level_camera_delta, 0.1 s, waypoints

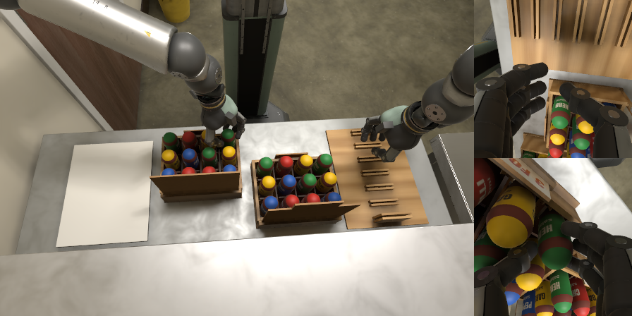R -20 663 348, 18 98 -8, 66 -6 75, 38, tips 0 -26 145, 23 18 145, 0 30 147, -23 19 145. L 348 598 295, -1 99 15, 6 16 -99, 15, tips 0 17 145, 23 -15 146, 0 -15 146, -23 -15 146. Base. Camera 769, 1 92 39, 100 -1 0

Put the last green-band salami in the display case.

R500500500499499500514t500491499i500512501m500507499r500512500 L499500500500500500501t500500500i500500500m500500500r500500500 B500500501
